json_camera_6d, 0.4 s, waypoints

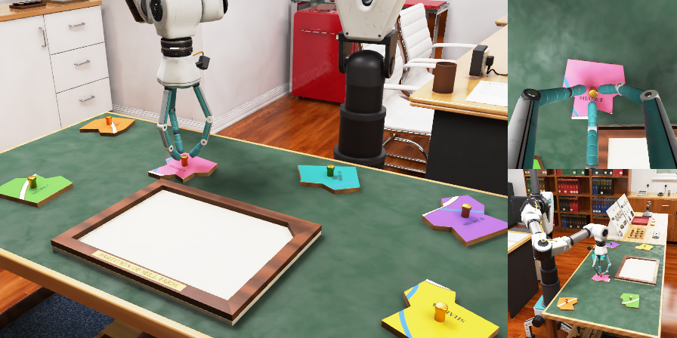R -145 -36 1119, 1 91 41, 46 37 -81, 23, tips 0 -18 200, 15 9 200, -16 9 200. Base. Camera 471, 0 -91 -41
{"arm": {"position": [-0.145, -0.036, 1.119], "rotation": [0.887, -0.196, 0.418, 0.462, 0.365, -0.808], "gripper": 0.023, "thumb": [0.000, -0.018, 0.200], "index": [0.015, 0.009, 0.200], "middle": [-0.016, 0.009, 0.200]}, "base": [0.000, 0.000, 0.000]}

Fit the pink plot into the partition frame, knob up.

{"arm": {"position": [-0.145, -0.022, 1.126], "rotation": [0.887, -0.194, 0.419, 0.462, 0.364, -0.808], "gripper": 0.023, "thumb": [0.000, -0.018, 0.200], "index": [0.016, 0.010, 0.200], "middle": [-0.016, 0.010, 0.200]}, "base": [0.000, 0.000, 0.000]}
